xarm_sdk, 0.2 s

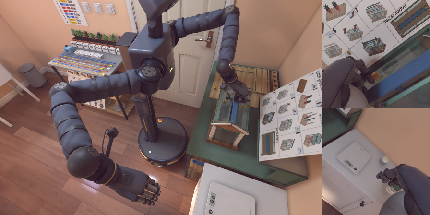R 161 -621 358, 0 0 -100, 100 0 0, 96, tips 15 -12 123, 21 106 124, 4 106 125, -13 107 122, -28 104 102. L 497 -90 249, 1 -1 -100, -99 11 -1, 19, tips 16 -23 107, 17 -71 108, 6 -44 69, -10 -40 61, -22 -40 56. Base. Camera 299 -697 913, -22 57 -79, 96 27 -8
right.set_servo_cartesian([160.6, -620.6, 358.1, -179.9, 0.0, 90.1])
right.set_gripper_position(850)
right.move_thumb(15.0, -12.1, 123.0)
right.move_index(21.1, 105.7, 124.2)
right.move_middle(4.0, 106.4, 125.3)
right.move_ring(-12.5, 106.7, 121.6)
right.move_little(-28.2, 104.4, 102.2)
left.set_servo_cartesian([496.7, -90.2, 248.6, -179.5, -0.4, -96.1])
left.set_gripper_position(171)
left.move_thumb(16.4, -23.1, 106.8)
left.move_index(16.7, -71.0, 107.8)
left.move_middle(6.1, -43.8, 68.6)
left.move_ring(-10.0, -40.4, 61.1)
left.move_little(-21.8, -40.0, 55.6)
base.move(0.0, 0.0, 0.0)

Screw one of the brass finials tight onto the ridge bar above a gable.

right.set_servo_cartesian([160.6, -620.4, 358.1, -179.9, 0.0, 90.1])
right.move_thumb(14.9, -12.0, 123.1)
right.move_index(21.1, 105.6, 124.3)
right.move_ring(-12.6, 106.7, 121.6)
left.set_servo_cartesian([496.5, -89.6, 251.1, -179.5, -0.3, -96.1])
left.move_thumb(16.6, -23.0, 106.1)
left.move_index(16.8, -71.3, 107.7)
left.move_middle(6.1, -43.6, 73.1)
left.move_ring(-10.0, -40.6, 62.6)
left.move_little(-21.5, -39.8, 57.3)
